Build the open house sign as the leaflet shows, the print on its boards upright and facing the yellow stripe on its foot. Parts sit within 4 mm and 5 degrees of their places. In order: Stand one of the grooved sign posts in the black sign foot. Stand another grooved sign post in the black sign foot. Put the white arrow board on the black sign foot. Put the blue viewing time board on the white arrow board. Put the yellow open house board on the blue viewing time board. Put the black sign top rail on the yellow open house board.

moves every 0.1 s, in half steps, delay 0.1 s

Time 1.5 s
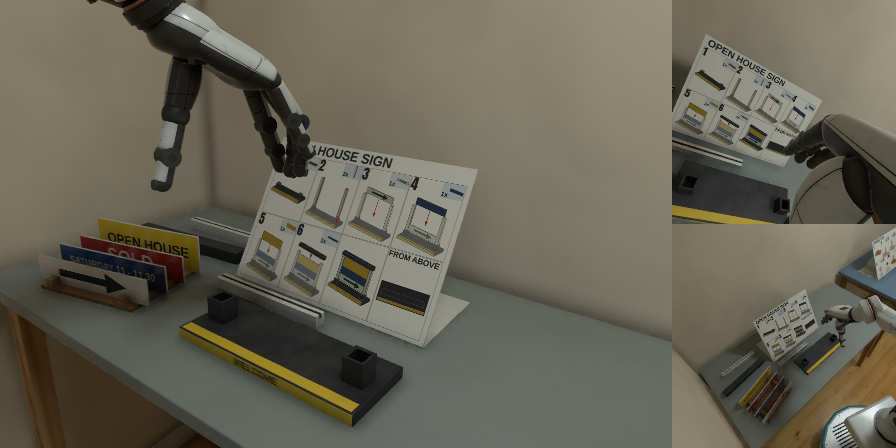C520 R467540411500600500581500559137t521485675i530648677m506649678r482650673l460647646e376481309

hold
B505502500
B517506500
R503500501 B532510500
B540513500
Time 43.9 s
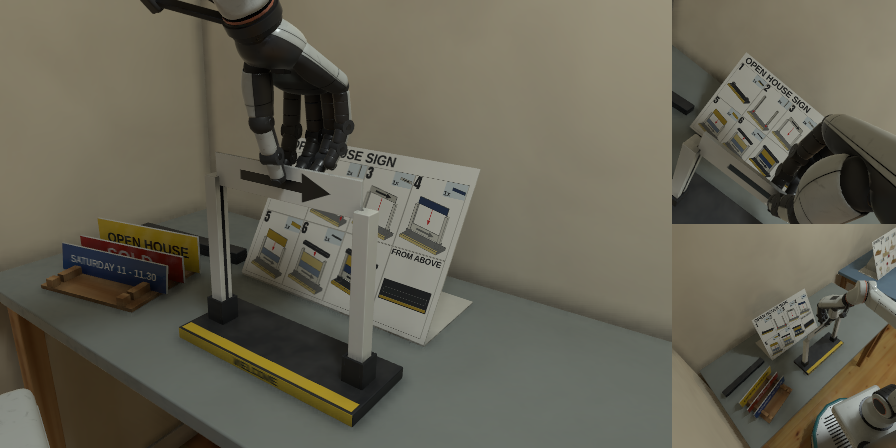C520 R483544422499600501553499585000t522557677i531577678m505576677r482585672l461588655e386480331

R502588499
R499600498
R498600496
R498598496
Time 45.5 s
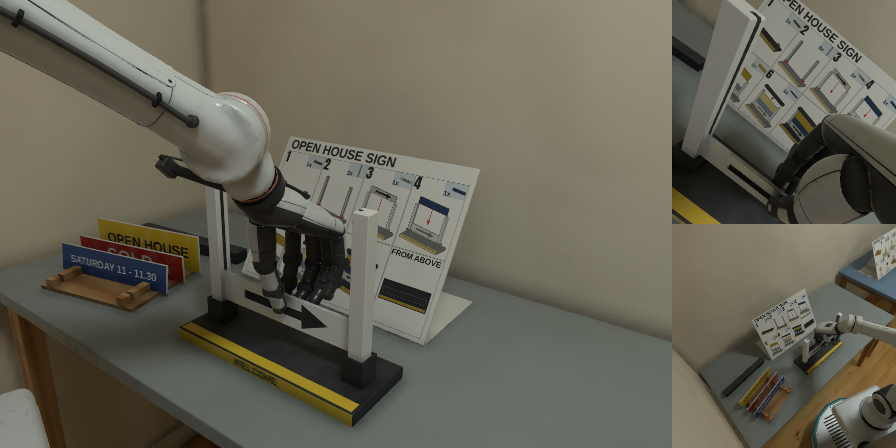C520 R484590422499600501553500585002t522555677i530578677m505577677r482585672l461588655e396478338

Rt500499500i500502500m500502500r500503500l500503500
Rt500499500i500502500m500502500r500503500l500503500
Rt500495500i500505500m500506500r500505500l500505500
Ri500505500r500503500l500502500
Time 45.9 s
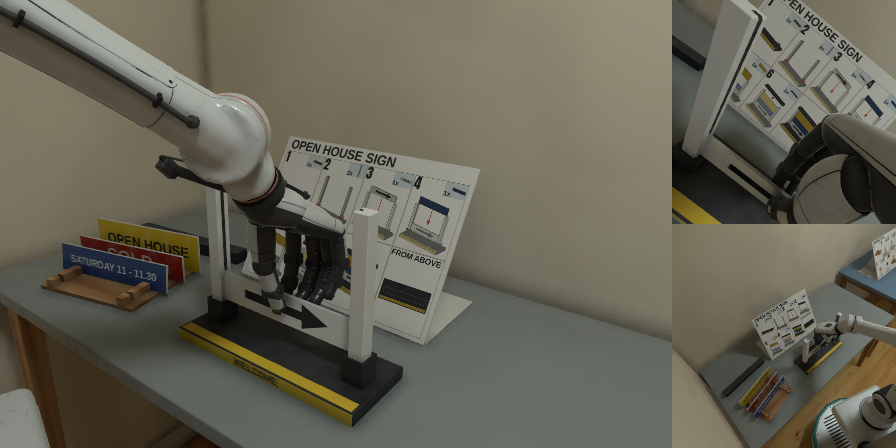C520 R484590422499600501553500585008t522552676i530582678m505580677r482590672l461592655e397478338

R500496500t499497500i500502500r500500501l500499500
Rr500497500l500497500
Rr500496500l500496500
Rr500496500l500497500
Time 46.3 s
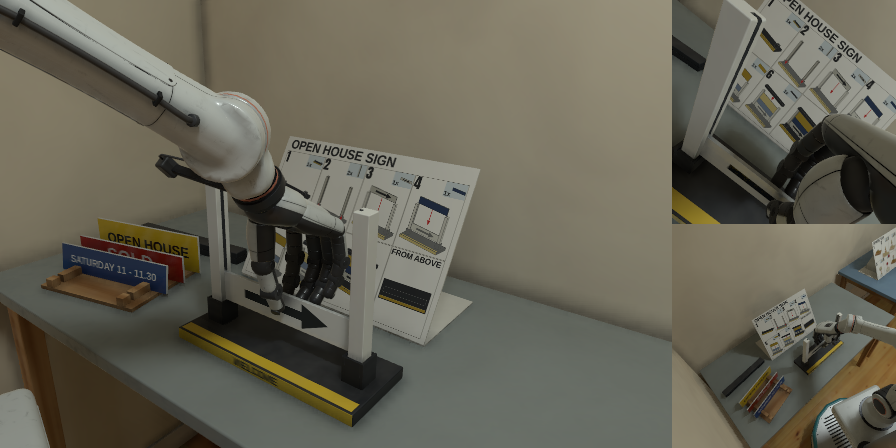C520 R484590422499600501553500585013t521549676i530584678m505584677r482589673l461591655e396478338

Rr500496500l500498500
hold
R500486500r500499500
R500464500
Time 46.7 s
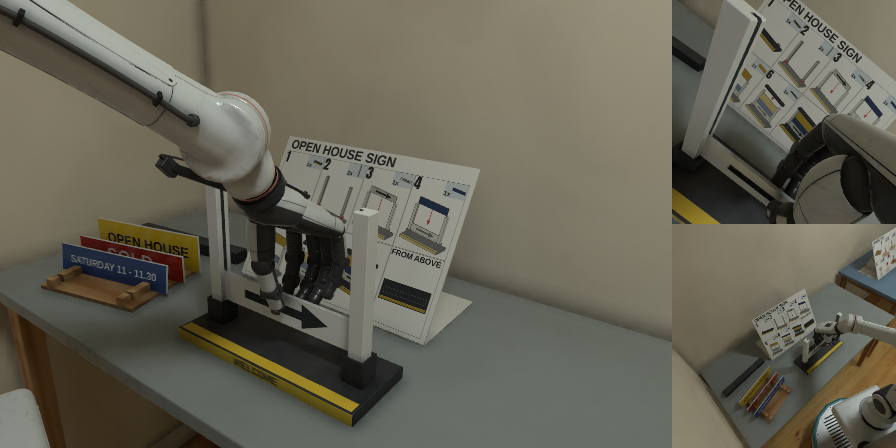C520 R484589422499600501553500585014t521549676i530584678m505584677r482585673l461588655e396479337

R499444518
R497434546
R494432569500498500500
R494432582502496499500
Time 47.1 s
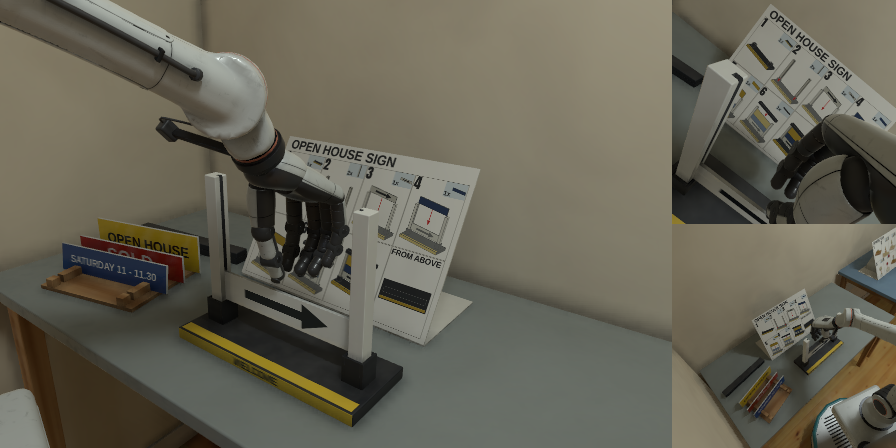C520 R483578429499600501553499585014t521549676i530584678m505584677r482585673l461588655e395479336

R489436586
R481438588504498498500
R468444588504496498500
R453452584504494498500
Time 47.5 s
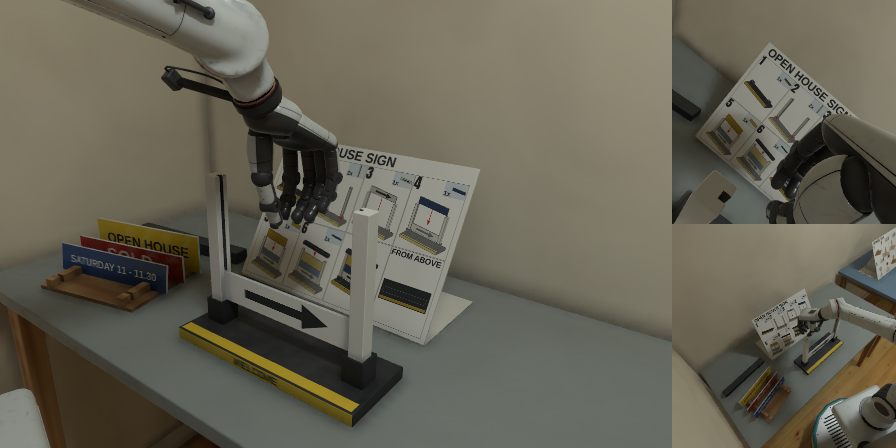C520 R479562450500600502551498586014t521549676i530584678m505584677r482585673l461588655e401478341

R438466575505494497500
R421476567505494497500
R411496556506496499500
R405512546506496499500
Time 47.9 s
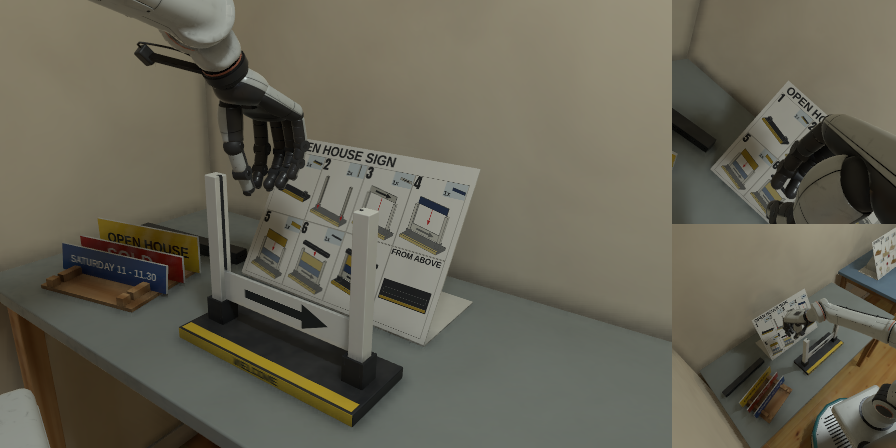C520 R465557464502600503548496588014t521549676i530584678m505584677r482585673l461588655e402478342

R401526535504494500500
R403536527504494498500
R403542525504496498500
R404546520504496500500
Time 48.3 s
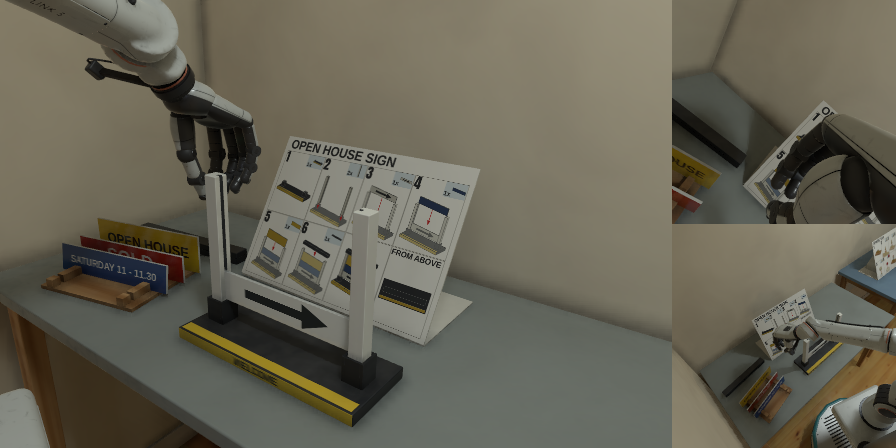C520 R441565473504600506544493589014t521549676i530584678m505584677r482585673l461588655e402478341

R406548517503496501500
R406552517503496501500
R406552517503496501500
R406552515503496501500
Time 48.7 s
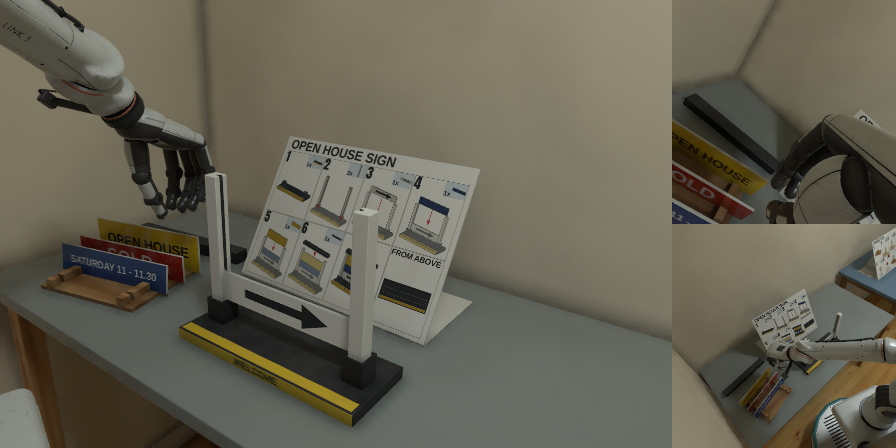C520 R421576478505600508542491590014t521549676i530584678m505584677r482585673l461588655e402478344

R407554512503496501500
R411556512503496501500
R419552511503496501500
R434540509
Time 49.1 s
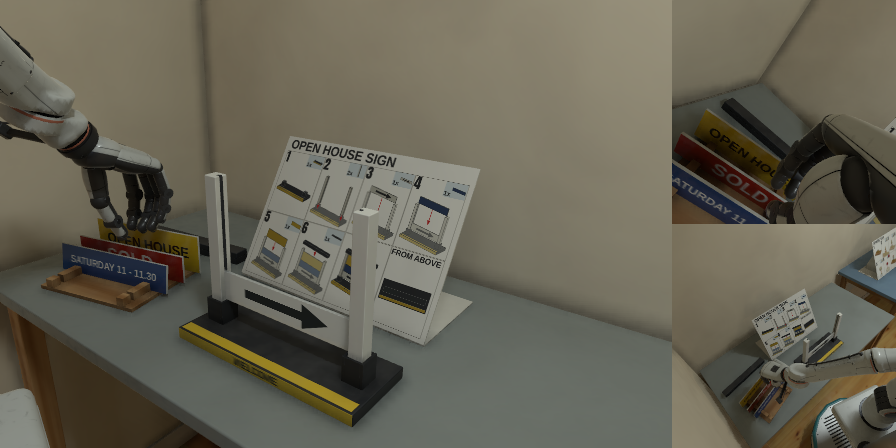C520 R403587480506599509540490591014t521549676i530584678m505584677r482585673l461588655e402479350

R458524504
R483510501
hold
R501498497501498502500
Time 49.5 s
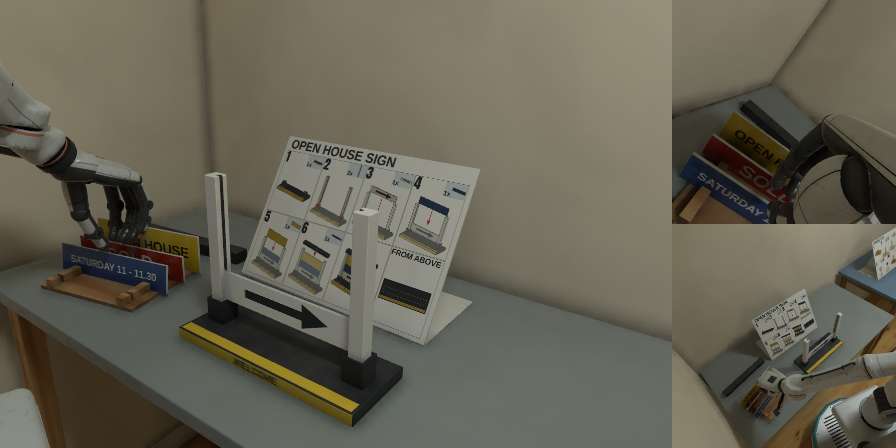C520 R395592482505599510539489591014t521549676i530584678m505584677r482585673l461588655e400479355

R501498497
hold
R502510499
R504532498501500502500
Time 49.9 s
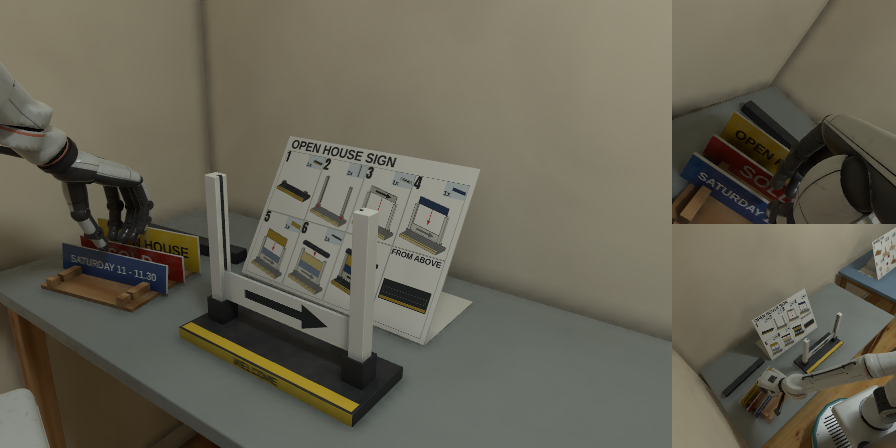C520 R395592482505599510539489592014t521549676i530584678m505584677r482585673l461588655e400479355

R504548498
R502546499
R502530499
R501510497
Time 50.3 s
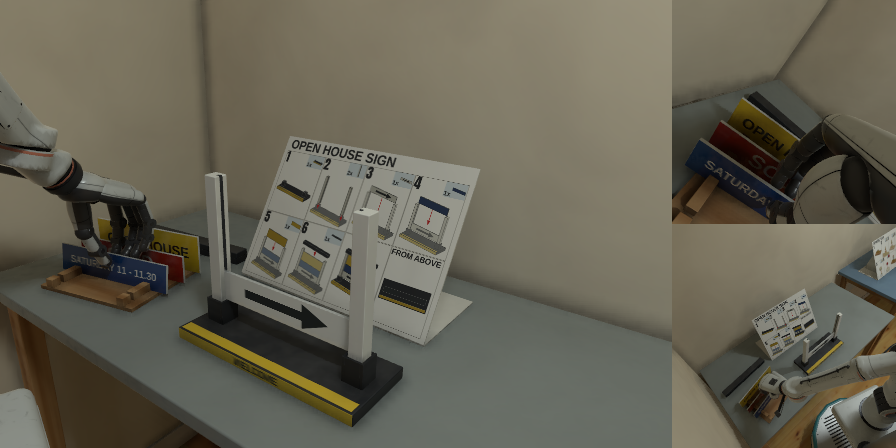C520 R395602482504599510539489592014t521549676i530584678m505584677r482585673l461588655e399480361

R501500497
hold
hold
hold
hold
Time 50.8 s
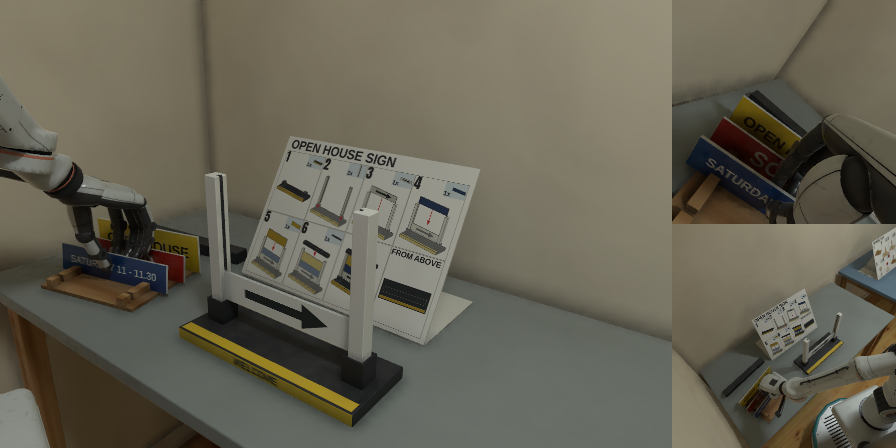C520 R395602482504599510539489592014t521549676i530584678m505584677r482585673l461588655e399480361

hold
hold
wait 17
Rt502512498i499492498m501492498
hold
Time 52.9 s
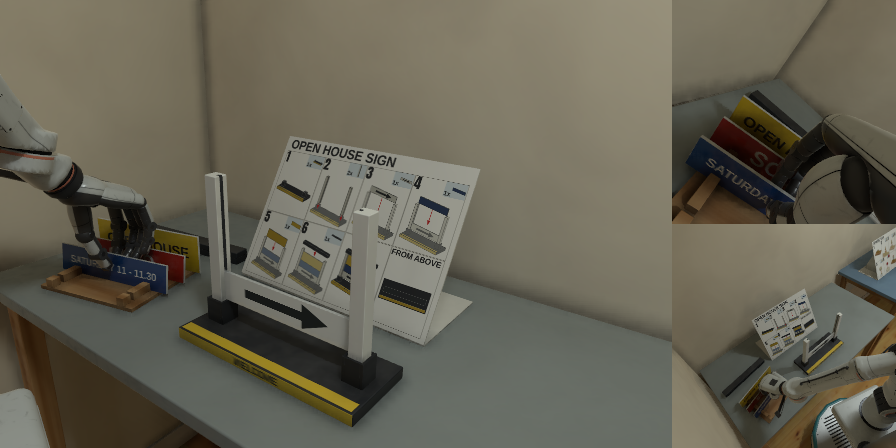C520 R396602482504599510539489592014t521549676i530584678m505584677r482585673l461588655e399480361

Rt501509499i499492498m500493499
Rt501513498i500492498m500493499
Rt501518496m500492498
Rt502522493i500491497m501490496
